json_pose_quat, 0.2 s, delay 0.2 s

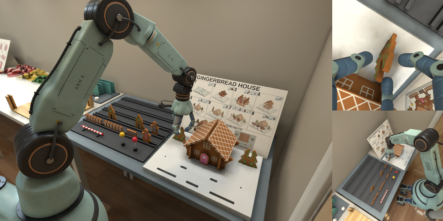R 416 -227 83, -3 0 -100, 99 -13 -3, 39, tips 0 -32 146, 22 13 145, -23 13 146. Base. Camera -268 -434 573, 81 33 -49, 38 -92 1
{"arm": {"position": [0.416, -0.227, 0.083], "rotation": [0.010, -0.753, -0.658, 0.014], "gripper": 0.039, "thumb": [0.000, -0.032, 0.146], "index": [0.022, 0.013, 0.145], "middle": [-0.023, 0.013, 0.146]}, "base": [0.000, 0.000, 0.000]}

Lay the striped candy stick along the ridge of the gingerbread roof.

{"arm": {"position": [0.415, -0.223, 0.120], "gripper": 0.044, "thumb": [0.000, -0.030, 0.146], "index": [0.026, 0.015, 0.147], "middle": [-0.026, 0.015, 0.146]}}
